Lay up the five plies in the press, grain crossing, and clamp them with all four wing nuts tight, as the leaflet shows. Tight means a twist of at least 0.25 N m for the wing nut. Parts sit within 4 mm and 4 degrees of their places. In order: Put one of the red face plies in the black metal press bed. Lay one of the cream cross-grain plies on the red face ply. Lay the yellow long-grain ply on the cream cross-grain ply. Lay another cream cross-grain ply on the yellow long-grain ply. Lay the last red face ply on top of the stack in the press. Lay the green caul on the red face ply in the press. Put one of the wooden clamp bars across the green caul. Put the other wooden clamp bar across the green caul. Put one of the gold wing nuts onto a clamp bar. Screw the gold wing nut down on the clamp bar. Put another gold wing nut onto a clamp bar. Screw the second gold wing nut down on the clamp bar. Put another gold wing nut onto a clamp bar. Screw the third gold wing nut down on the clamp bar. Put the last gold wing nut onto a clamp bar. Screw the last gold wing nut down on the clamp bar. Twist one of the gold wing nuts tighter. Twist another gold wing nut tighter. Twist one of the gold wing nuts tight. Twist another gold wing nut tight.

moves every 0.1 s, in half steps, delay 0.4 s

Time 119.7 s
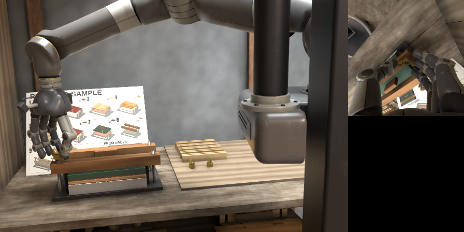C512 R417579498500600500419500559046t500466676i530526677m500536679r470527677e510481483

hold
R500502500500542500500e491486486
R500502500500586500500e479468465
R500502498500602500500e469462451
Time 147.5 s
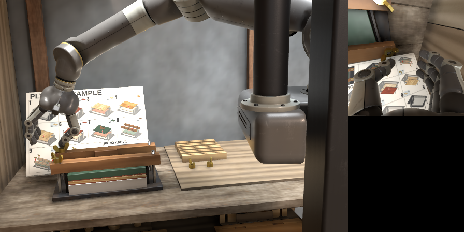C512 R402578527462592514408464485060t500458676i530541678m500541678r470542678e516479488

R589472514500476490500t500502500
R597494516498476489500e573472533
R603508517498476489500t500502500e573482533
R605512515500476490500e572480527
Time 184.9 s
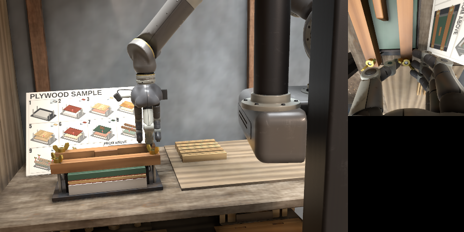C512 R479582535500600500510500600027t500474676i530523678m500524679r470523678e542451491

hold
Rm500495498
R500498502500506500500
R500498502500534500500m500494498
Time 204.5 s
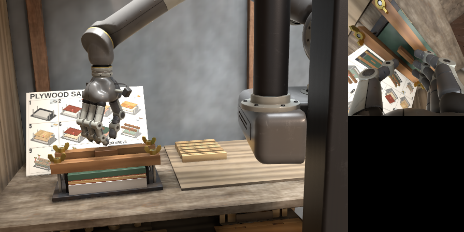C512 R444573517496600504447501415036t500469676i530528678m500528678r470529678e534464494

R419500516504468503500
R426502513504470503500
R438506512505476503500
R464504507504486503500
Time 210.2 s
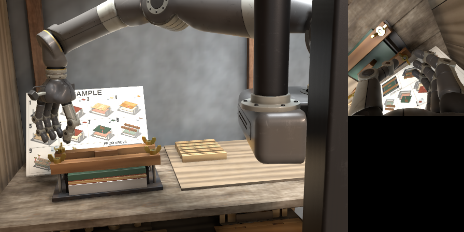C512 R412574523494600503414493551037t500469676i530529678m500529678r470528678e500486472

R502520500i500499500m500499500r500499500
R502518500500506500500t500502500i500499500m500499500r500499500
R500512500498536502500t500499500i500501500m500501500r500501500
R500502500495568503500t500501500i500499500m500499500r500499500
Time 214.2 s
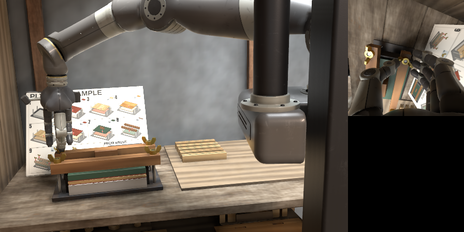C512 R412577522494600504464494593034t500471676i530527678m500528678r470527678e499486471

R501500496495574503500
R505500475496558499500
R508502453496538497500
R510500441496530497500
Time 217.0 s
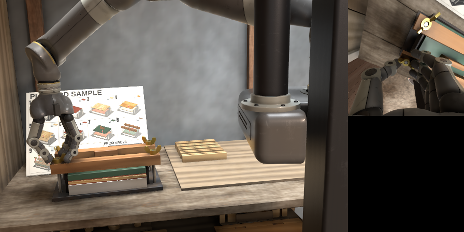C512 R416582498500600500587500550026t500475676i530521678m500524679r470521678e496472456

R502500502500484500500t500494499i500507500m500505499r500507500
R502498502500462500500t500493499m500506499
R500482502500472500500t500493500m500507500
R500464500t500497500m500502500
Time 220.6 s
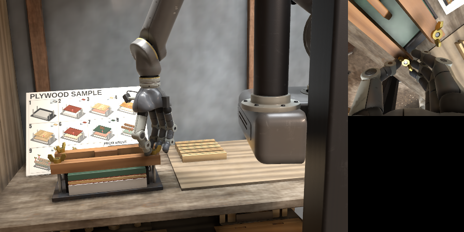C512 R484582511500600500565500576024t500476675i530521678m500523678r470521678e529437467

R500500502500510500500
Rm500497499
Rm500496499
R500500502500506500500t500497499i500505500m500501499r500505500
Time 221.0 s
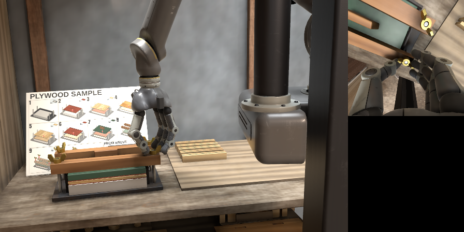C512 R484582510500600500585500553026t500475676i530522678m500524678r470521678e527437464

R500500502500482500500t500487499i500513500m500511499r500513500
R500496502498460500500t500479499i500518500m500516499r500518500
R502478502498470500500t500478499i500514500m500520499
R502460498500492500500t500490500m500510500
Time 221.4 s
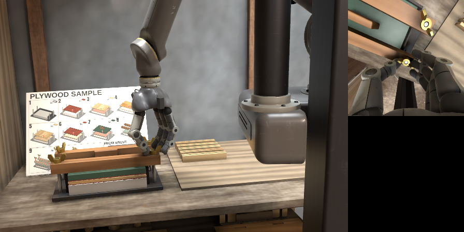C512 R484582510500600500584500554026t500475676i530522678m500524678r470522678e527437464

R503450496504502503500t500498500m500503500
R505448495505502505500t500503501m500499501
R510444492510500510500
R515438487515500515500
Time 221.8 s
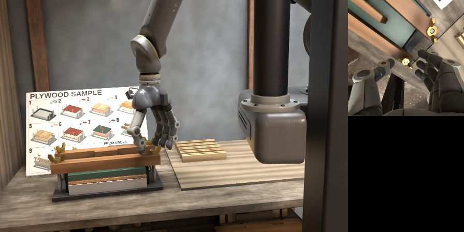C512 R484577511500600500571500571064t500454675i530540678m500542677r470540678e530434464

R518434481520500520500m500499500
R518434481522500523500
R518436481522500521500
R518436481520500520500
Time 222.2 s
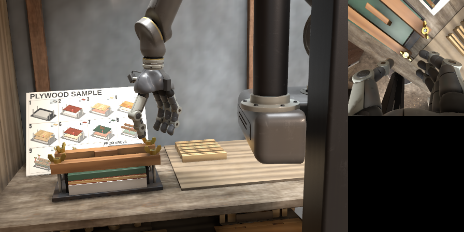C512 R486565509492599508571500570061t500457676i530541678m500541678r470541678e539424455

R518436481522500523500
R518440483520500520500
R510464490512500513500
R502490498
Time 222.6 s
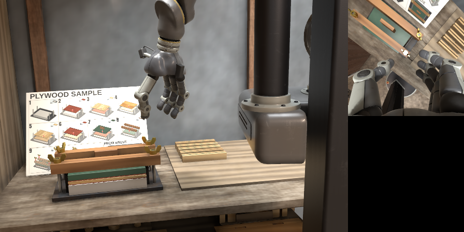C512 R489550505475594524571501571060t500457676i530541678m500541678r470541678e555413441

hold
hold
hold
hold
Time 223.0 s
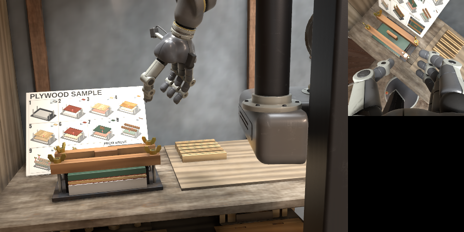C512 R492541503465588533571501571060t500457676i530541678m500541678r470541678e565410432

hold
hold
hold
hold
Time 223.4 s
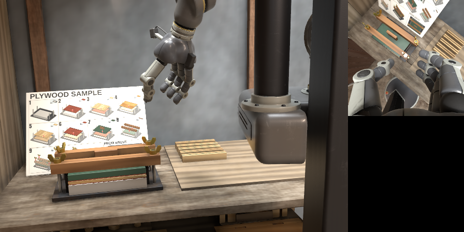C512 R492542503465588533571501571060t500457676i530541678m500541678r470541678e565410433

hold
hold
hold
hold
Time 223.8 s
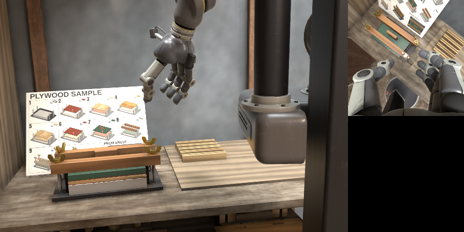C512 R491542503466588533571501571060t500457676i530541678m500541678r470541678e565410433

hold
hold
hold
hold
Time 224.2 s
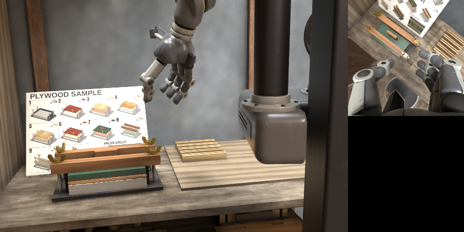C512 R491542503466588533571501571060t500457676i530541678m500541678r470541678e565410433

done
